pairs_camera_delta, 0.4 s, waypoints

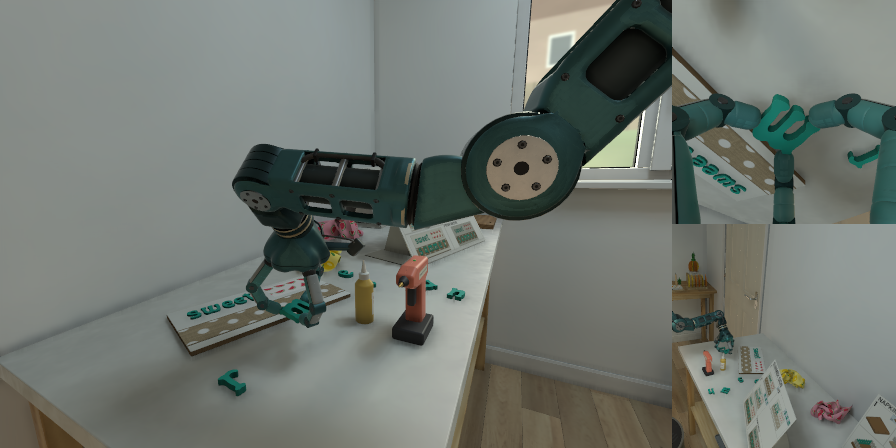R -66 145 520, -6 95 32, -45 26 -86, 45, tips 0 -30 137, 27 16 138, -27 16 138. Base. Camera 287, -3 -98 -19

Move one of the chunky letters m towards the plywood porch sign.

position x=-5 y=+33 z=-2 rotation rx=-7.7 ry=-1.2 rz=-5.5 grip=-15 thumb thumb_x=+0 thumb_y=+1 thumb_z=+0 index index_x=-6 index_y=-2 index_z=-2 middle middle_x=+5 middle_y=-2 middle_z=-2 | base forward=+0 left=+0 turn_left=+0.0
